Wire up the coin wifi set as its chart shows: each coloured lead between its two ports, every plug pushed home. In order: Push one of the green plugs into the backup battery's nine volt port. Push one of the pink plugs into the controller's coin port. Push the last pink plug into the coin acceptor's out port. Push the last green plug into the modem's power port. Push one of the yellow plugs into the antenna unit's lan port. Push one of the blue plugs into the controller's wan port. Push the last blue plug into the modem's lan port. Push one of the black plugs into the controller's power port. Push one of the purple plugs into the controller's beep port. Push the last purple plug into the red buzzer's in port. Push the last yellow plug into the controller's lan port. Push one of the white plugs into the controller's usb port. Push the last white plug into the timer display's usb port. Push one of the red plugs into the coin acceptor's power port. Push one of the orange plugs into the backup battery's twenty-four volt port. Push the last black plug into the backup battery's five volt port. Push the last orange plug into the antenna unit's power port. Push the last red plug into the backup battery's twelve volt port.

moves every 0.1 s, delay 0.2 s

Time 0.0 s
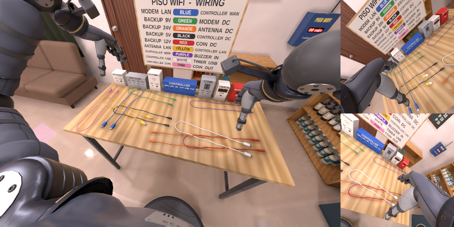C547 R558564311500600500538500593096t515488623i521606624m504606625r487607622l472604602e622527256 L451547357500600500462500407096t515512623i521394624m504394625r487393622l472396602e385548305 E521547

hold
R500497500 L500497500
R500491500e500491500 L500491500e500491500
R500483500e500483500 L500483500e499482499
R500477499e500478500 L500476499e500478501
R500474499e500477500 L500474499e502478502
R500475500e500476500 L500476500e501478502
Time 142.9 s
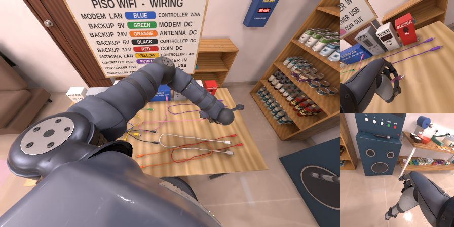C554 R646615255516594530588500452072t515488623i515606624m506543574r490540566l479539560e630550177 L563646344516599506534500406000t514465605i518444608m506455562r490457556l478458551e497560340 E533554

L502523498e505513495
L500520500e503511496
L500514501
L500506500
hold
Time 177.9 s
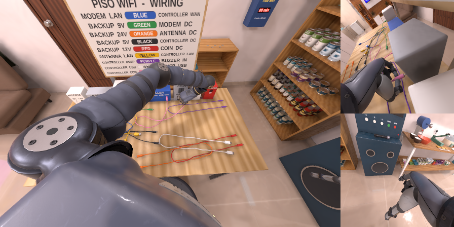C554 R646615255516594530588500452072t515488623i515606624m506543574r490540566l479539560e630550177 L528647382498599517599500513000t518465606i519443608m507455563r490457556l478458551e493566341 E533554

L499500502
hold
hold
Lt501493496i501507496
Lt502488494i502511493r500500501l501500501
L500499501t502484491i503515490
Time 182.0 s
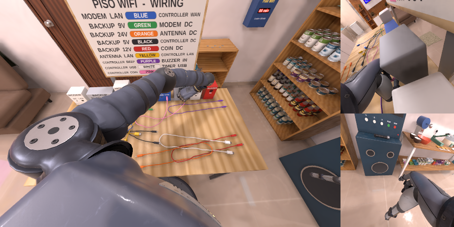C554 R646615256517594530588500452072t515488623i515606624m506543574r490540566l479539560e630550178 L529647388498599517599500513000t515462605i518442608m507455563r489457556l478458551e498569339 E533554

L501499502t502492495i502511494
L502499500t500500499i500501500
L502499500t500501500i500499500
L501499500t500503500i500498500
L501496499t500504501i500498499
L501492498t500508501i499494499m500501503r500501502l500501501
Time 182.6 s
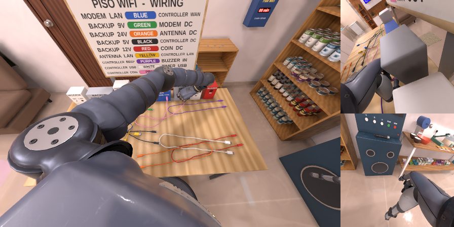C554 R646615255516594530588500452072t515488623i515606624m506543574r490540566l479539560e630550177 L529646387498599517599500513001t515463605i518440609m507455563r489457556l478458551e497568339 E533554

L500485494t501507502i499494499m500501507r501503503l501503503
L499479488t502505501m500502507r500502506l500501504
L497475479i500499500m499500506r500501504l500501503
L496477470i500501500m499500504r500500503l501501506
L495481464m500500503r500500502
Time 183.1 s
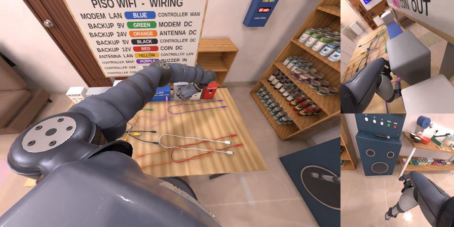C554 R646615255516594530588500452072t515488623i515606624m506543574r490540566l479539560e629550177 L529639383498599517599500512011t516471607i517433608m507457570r490460561l478460554e490560343 E533554

L495486462m500500502r500500502
L496492469r500500502
L498496479r500500502
L499498489r500500502
hold
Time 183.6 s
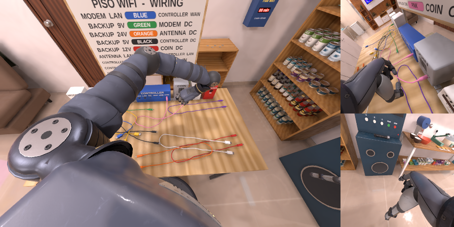C554 R646615255516594530588500452072t515488623i515606624m506543574r490540566l479539560e630550177 L526631367498598517599500512012t517472607i517434608m506457574r490460564l479461559e482554347 E533554

Lt501500500
hold
hold
B500500508
B500500524
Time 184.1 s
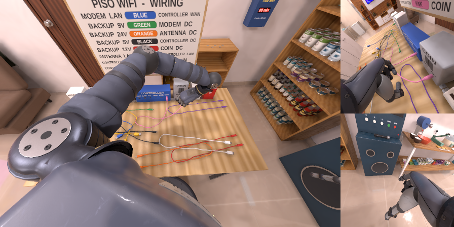C554 R646615255516594530588500452072t515488623i515606624m506543574r490540566l479539560e630550177 L526631365498599517599500512012t518472607i517434608m506457574r490460566l479461559e482554347 E533554

R499499502 B500500542
R498499503 L497501502 B500500555
B500500564
R499500501 B500500570
B500500570
